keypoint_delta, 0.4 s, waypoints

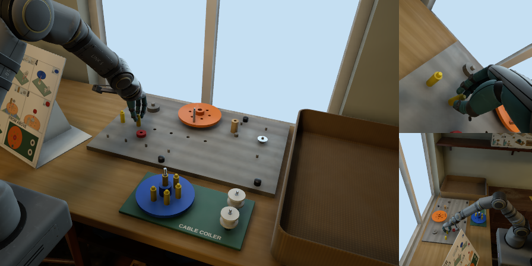R -166 563 904, -1 100 0, 34 0 94, 11, tips 13 26 104, 20 50 106, 6 51 105. Base. Camera 613, 2 56 83, 100 -4 0

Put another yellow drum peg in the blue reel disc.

R500502500504499510496499489t500505499i500495499m500496500
